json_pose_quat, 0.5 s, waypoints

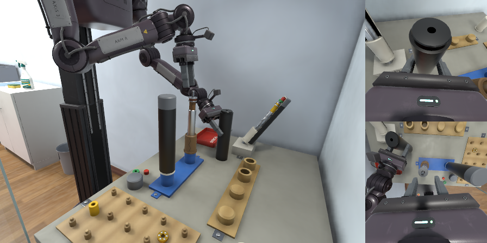R 449 -65 329, 15 -2 -99, -11 -99 0, 44. L 588 33 125, 68 -43 -59, -53 -85 0, 53. Base. Camera 617 -699 420, -27 90 -34, 96 29 3
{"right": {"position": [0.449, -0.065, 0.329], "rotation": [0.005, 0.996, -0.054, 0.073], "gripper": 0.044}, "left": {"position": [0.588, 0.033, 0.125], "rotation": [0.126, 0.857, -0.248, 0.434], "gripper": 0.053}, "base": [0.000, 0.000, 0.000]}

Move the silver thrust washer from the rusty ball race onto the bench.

{"right": {"position": [0.465, -0.057, 0.290], "rotation": [-0.001, 0.997, -0.073, 0.005]}, "left": {"position": [0.585, 0.034, 0.116], "rotation": [0.125, 0.859, -0.248, 0.430], "gripper": 0.066}}
